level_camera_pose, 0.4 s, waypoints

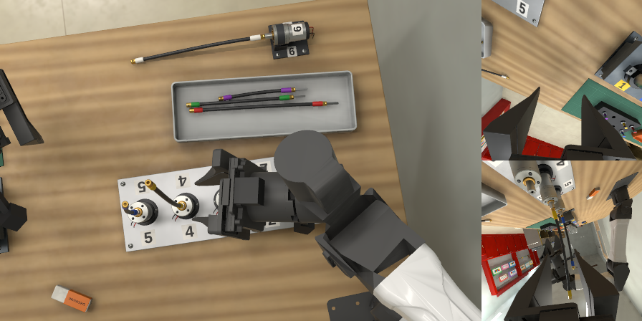R -49 648 11, -92 39 1, -6 -11 -99, 44. L -320 693 83, 2 98 20, -91 10 -41, 75. Camera 1642, 0 99 10, 100 0 0
R488662253408539501494489401044 L420673271502598520409510459075

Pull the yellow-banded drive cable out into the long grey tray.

R482663253407537502494490401044
